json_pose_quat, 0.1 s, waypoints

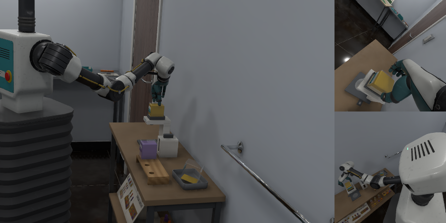R 658 -88 236, 7 -5 -100, 48 87 -1, 65, tips 15 7 125, 21 87 126, 4 87 125, -13 87 122, -28 89 109. Base. Camera -830 -1552 751, 71 66 -26, 70 -71 8
{"arm": {"position": [0.658, -0.088, 0.236], "rotation": [0.040, 0.250, 0.967, -0.014], "gripper": 0.065, "thumb": [0.015, 0.007, 0.125], "index": [0.021, 0.087, 0.126], "middle": [0.004, 0.087, 0.125], "ring": [-0.013, 0.087, 0.122], "little": [-0.028, 0.089, 0.109]}, "base": [0.000, 0.000, 0.000]}

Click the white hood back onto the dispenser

{"arm": {"position": [0.655, -0.098, 0.276], "rotation": [0.041, 0.249, 0.967, -0.014], "gripper": 0.058, "thumb": [0.015, 0.011, 0.125], "index": [0.021, 0.083, 0.126], "middle": [0.004, 0.082, 0.125], "ring": [-0.013, 0.082, 0.122], "little": [-0.028, 0.085, 0.109]}}
